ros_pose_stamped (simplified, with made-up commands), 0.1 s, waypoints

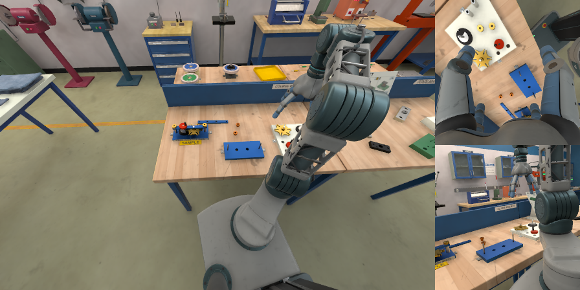R 399 -302 271, 0 0 -100, 0 100 0, 160, tips 0 -93 158, 93 0 158, 0 93 158, -93 0 158. Base. Camera 12 144 683, 58 -15 -80, -25 -97 0
pose: {position: {x: 0.3989, y: -0.3019, z: 0.2706}, orientation: {x: 0.000, y: 1.000, z: 0.000, w: 0.000}}
gripper: {position: 0.1604}
thumb: {thumb_x: 0.0000, thumb_y: -0.0933, thumb_z: 0.1576}
index: {index_x: 0.0931, index_y: 0.0000, index_z: 0.1576}
middle: {middle_x: 0.0000, middle_y: 0.0931, middle_z: 0.1576}
ring: {ring_x: -0.0931, ring_y: 0.0000, ring_z: 0.1576}
base: {forward: 0.0000, left: 0.0000, turn_left: 0.000}

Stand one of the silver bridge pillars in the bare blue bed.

pose: {position: {x: 0.4001, y: -0.3007, z: 0.2704}, orientation: {x: 0.000, y: 1.000, z: 0.000, w: 0.000}}
base: {forward: 0.0027, left: -0.0001, turn_left: -0.058}
